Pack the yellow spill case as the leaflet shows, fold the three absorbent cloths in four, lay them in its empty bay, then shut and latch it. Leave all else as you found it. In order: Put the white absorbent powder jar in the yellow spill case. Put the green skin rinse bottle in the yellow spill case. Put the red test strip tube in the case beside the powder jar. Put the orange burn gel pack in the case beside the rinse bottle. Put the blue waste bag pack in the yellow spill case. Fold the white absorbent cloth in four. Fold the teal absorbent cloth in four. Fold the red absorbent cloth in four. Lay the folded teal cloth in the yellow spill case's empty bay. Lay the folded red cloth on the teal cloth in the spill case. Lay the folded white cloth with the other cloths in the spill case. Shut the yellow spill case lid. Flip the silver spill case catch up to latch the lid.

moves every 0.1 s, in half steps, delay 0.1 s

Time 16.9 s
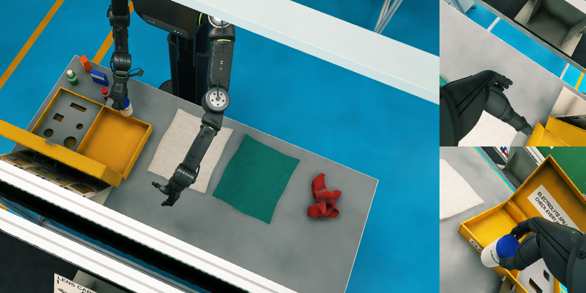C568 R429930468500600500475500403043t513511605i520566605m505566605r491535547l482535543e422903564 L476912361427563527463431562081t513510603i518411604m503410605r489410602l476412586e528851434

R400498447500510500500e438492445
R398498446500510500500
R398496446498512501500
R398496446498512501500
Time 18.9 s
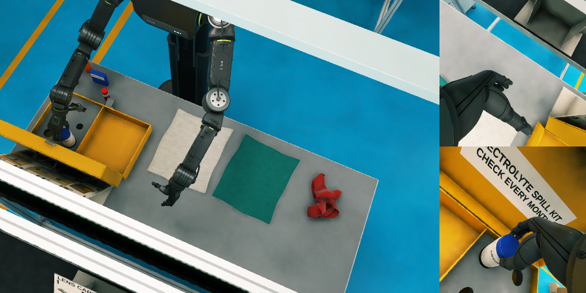C568 R369939434500600500461500408043t513511605i520566605m505566605r491535547l482535543e398893528 L476912361427563527463431562081t513510603i518411604m503410605r489410602l476412586e528851434

hold
hold
hold
R504496502
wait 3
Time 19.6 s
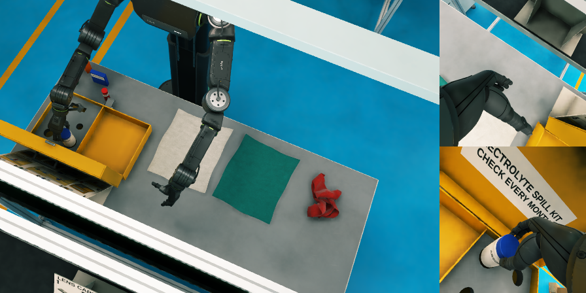C568 R369939434500600500461500408043t513511605i520566605m505566605r491535547l482535543e398893528 L476912361427563527463431562081t513510603i518411604m503410605r489410602l476412586e528851434

hold
R501500502
R501504502
R501510502
R501516502
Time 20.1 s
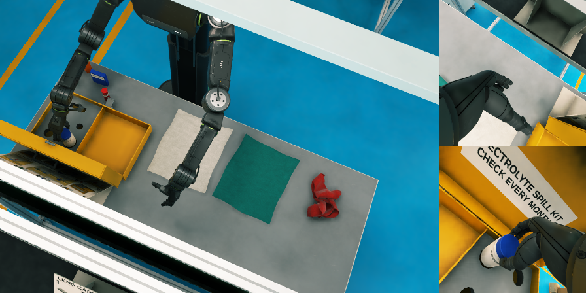C568 R369940434500600500461500408043t513511605i520566605m505566605r491535547l482535543e398893528 L476912361427563527463431562081t513510603i518411604m503410605r489410602l476412586e528851434

R501522502
R501524502
R503526503
R501524502
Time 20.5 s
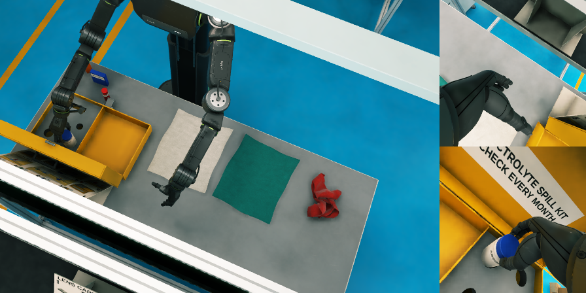C568 R369944434500600500461500408043t513511605i520566605m505566605r491535547l482535543e399894528 L476912361427563527463431562081t513510603i518411604m503410605r489410602l476412586e528851434

R501526504
R500524503
R500520503
R501514502
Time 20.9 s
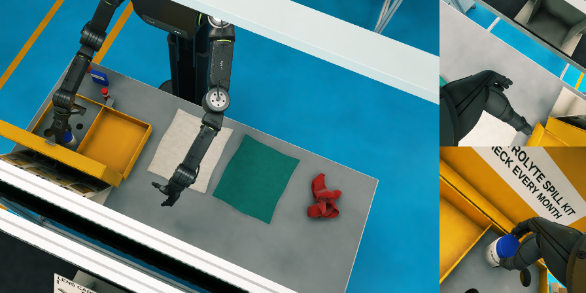C568 R369948434500600500461500408043t513511605i520566605m505566605r491535547l482535543e400894527 L476912361427563527463431562081t513510603i518411604m503410605r489410602l476412586e528851434

hold
hold
hold
hold
Rt501511499i499493499m500495499
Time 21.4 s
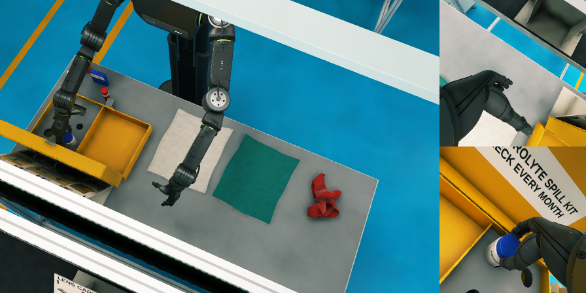C568 R369949434500600499461499408043t513511605i520566605m505566605r491535547l482535543e400894527 L476912361427563527463431562081t513510603i518411604m503410605r489410602l476412586e528851434

Rt501500500i500500501m500499500
Rt500499500i500501500m500501500
Rt500499500i500502500m500502500
R503502503t500499500i500502500m500502500
Rt500498500i500503500m500503500
Rt500493500i500508500m500508500r500499503l500499503
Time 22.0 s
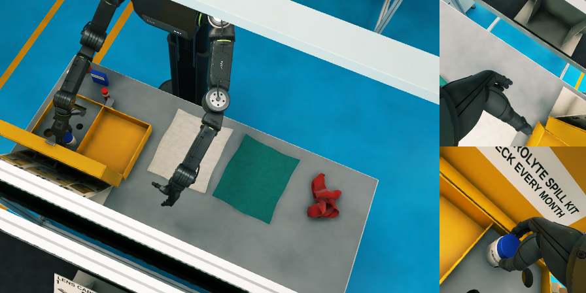C568 R369950434500600500461500408048t513508605i520569605m505568605r491535547l482535543e400894527 L476912361427563527463431562081t513510603i518411604m503410605r489410602l476412586e528851434

Rt500492500i500508500m500509500
Rt500494500r500498504l500498505
Rm500503500r500500505l500499503
R500490503r500500504
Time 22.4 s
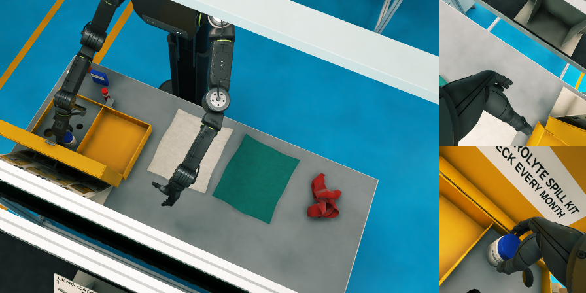C568 R369950434500600500461500408063t513501605i520577606m505577605r491534550l482534546e400894527 L476912361427563527463431562081t513510603i518411604m503410605r489410602l476412586e528851434

R499474506l501500501
R499458506r500500502l501500501
R501448507t500501500l501500501
R501454507l500500501
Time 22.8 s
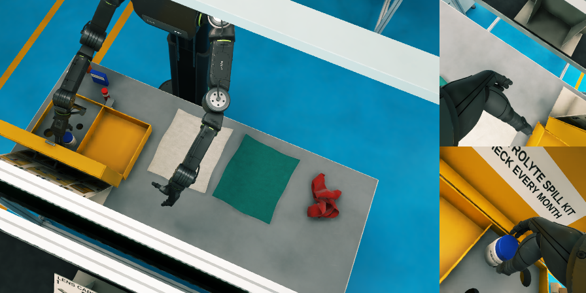C568 R369947434500600500461500408065t513500605i520577606m505578605r491534554l482533548e399894528 L476912361427563527463431562081t513510603i518411604m503410605r489410602l476412586e528851434

R499468506l500500502
hold
hold
R501496502
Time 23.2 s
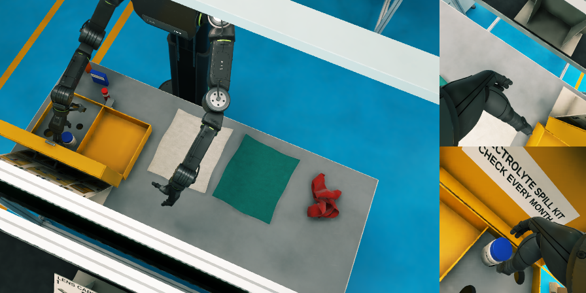C568 R369941435500600500461500408064t513501605i520577606m505578605r491534556l482533550e398894529 L476912361427563527463431562081t513510603i518411604m503410605r489410602l476412586e528851434

hold
hold
R500494513m500499500
R499486527t500502500i500499500m500498500
R494476556t500505500m500497500l500500499
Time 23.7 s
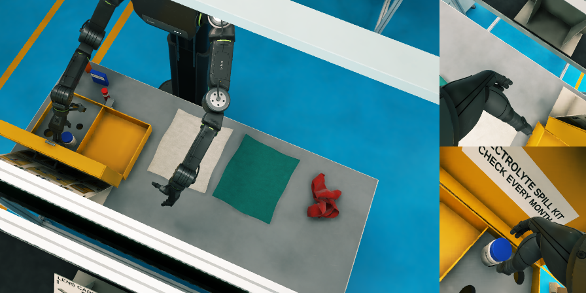C568 R369941435500600500461500408064t513501605i520577606m505578605r491534556l482533550e398894529 L476912361427563527463431562081t513510603i518411604m503410605r489410602l476412586e528851434

R490468583t500502500l501500500
R488472603t500503500i500499500m500498500
R486480614500502500500t500509500i499495500m500495500r500500498l500500499
R489492620502504499500t499500500i500501500m501500500r501500500l499500500
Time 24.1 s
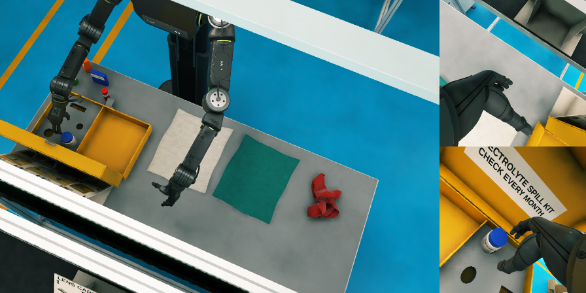C568 R367937445500600499460499408059t513504605i520576606m505575605r491534556l482533550e396895540 L476912361427563527463431562081t513510603i518411604m503410605r489410602l476412586e528851434

R490496621502506499500t500506500i500498500m500497500r500500499l500500499
R490498621502508499500t500497500m500501500r500500501l501500501
R490500621500510500500t500499500m500499500
R490500621500512500500i500498500
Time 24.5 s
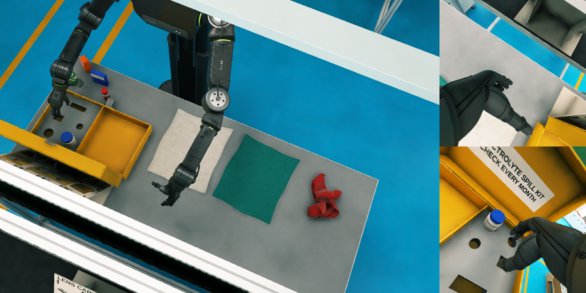C568 R365936464500600499458500409052t513509605i520574606m505572605r492534555l482533549e395894558 L476911361427563527463431562081t513510603i518411604m503410605r489410602l476412586e528851434

R491502623501514502500m500499500
R493502622500514500500t500503500m500498500
R493502622500514500500t500509500i500497500m500496500r500500498l500500498
R493502622502512499500t500501500i500500499m500499500r500501500l499500500
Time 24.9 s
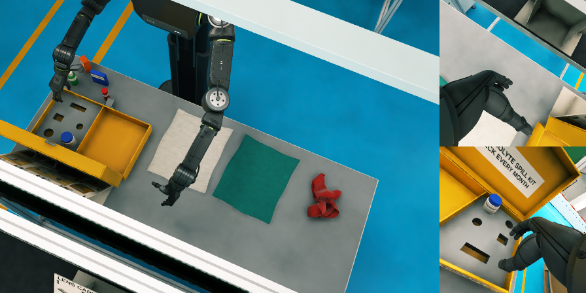C568 R364936483500600499452499412052t513507605i520572606m505572605r492534556l483533550e398891575 L476911361427563527463431562081t513510603i518411604m503410605r489410602l476412586e528851434

R493504622503512500500t500506500i500496500m500496500r500500499l500500499
R493508619t500497500i500498500m500499500r500500501l500500501
R495516615t500499500
R497540598500502500500
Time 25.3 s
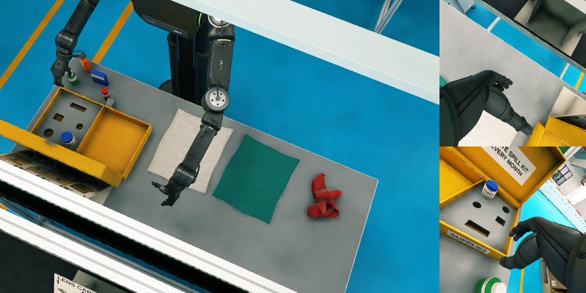C568 R362937501500600499446500416044t513513605i520569605m505568605r492534555l482533549e403884591 L476911361427563527463431562081t513510603i518411604m503410605r489410602l476412586e528851434

R498564577500502500500
R499568550t500499500
R500558526
R500536510
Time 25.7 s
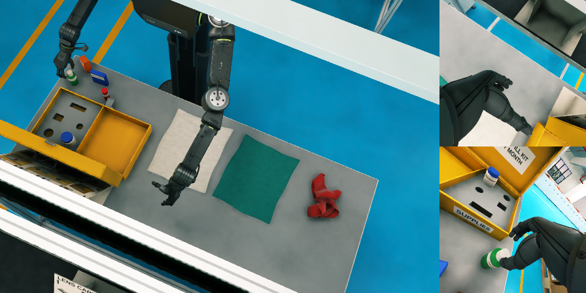C568 R362945515500600499445500416046t512511605i520569605m505568605r492534556l482533550e407880598 L476911362427563527463431562081t513510603i518411604m503410605r489410602l476412586e528851434

hold
R503506503
hold
hold
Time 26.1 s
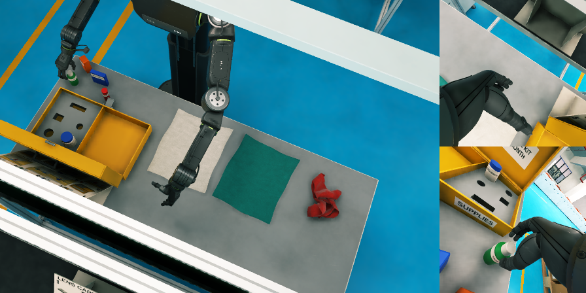C568 R362949516500600500445500416046t512510605i520569605m505568605r492534556l482533550e408881598 L476911361427563527463431562081t513510603i518411604m503410605r489410602l476412586e528851434

hold
Rt500502500i500497500m500497500
Rt500505500i500495500m500495500
Ri500495500m500495500
Rt500505500i500495500m500495500
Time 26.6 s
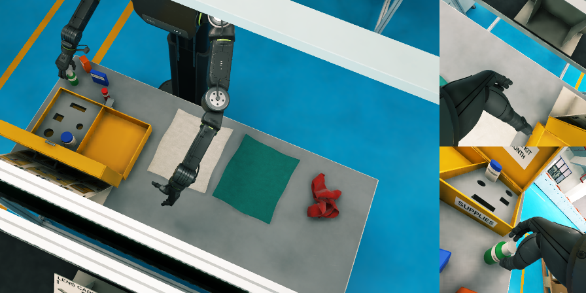C568 R362949516500600500445500416042t512512605i520567605m505566605r492534556l482533550e408881598 L476911361427563527463431562081t513510603i518411604m503410605r489410602l476412586e528851434

Rt500505500i500495500m500495500
Rt500505500i500495500m500495500
Rt500505500i500495500m500495500
Rt500505500i500495500m500495500
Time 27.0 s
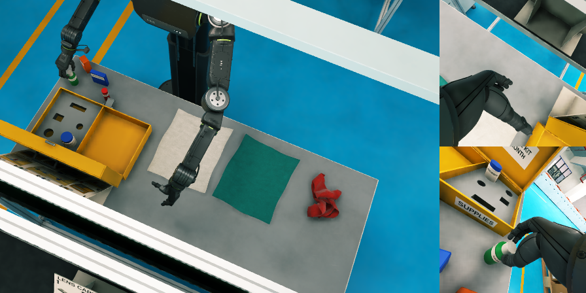C568 R362949516500600500445500416030t513518605i520560605m505560605r492534556l482533550e408881598 L476911361427563527463431562081t513510603i518411604m503410605r489410602l476412586e528851434

Rt500506500i500495500m500495500
Rt500506500i500495500m500495500
Rt500501500i500494500m500495500
Ri500494500m500500499
